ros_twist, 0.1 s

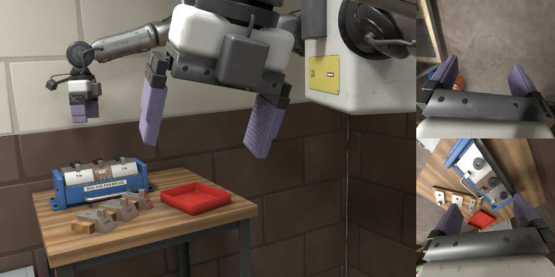R 671 -335 243, 0 0 -100, -5 -100 0, 94. L 328 452 310, 28 -16 -95, -93 -30 -23, 94. Base. Camera 327 812 371, 0 -98 -18, -100 1 -5

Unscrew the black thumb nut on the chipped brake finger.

right_twist: {linear: {x: 0.001, y: -0.006, z: -0.031}, angular: {x: 0.00, y: 0.00, z: -0.75}}
right_gripper: {position: 0.054}
left_twist: {linear: {x: 0.000, y: 0.000, z: 0.000}, angular: {x: 0.00, y: 0.00, z: 0.00}}
left_gripper: {position: 0.094}
cmd_vel: {linear: {x: 0.000, y: 0.000}, angular: {z: 0.00}}
